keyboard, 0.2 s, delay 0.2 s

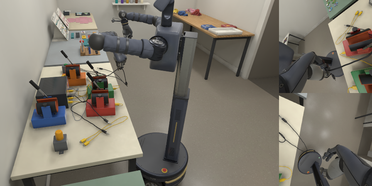R -97 579 1837, 7 74 -67, 33 62 71, 28, tips 15 25 124, 24 68 126, 6 68 125, -10 40 66, -22 39 60. L -126 632 1377, -1 95 30, -57 -25 78, 0, tips 15 -39 126, 24 -52 126, 7 -52 126, -10 -43 56, -22 -42 51. Base. Camera 1711, 2 52 85, 100 -4 0

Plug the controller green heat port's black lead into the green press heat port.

L> a2 f13 s11 k1 q4 l1
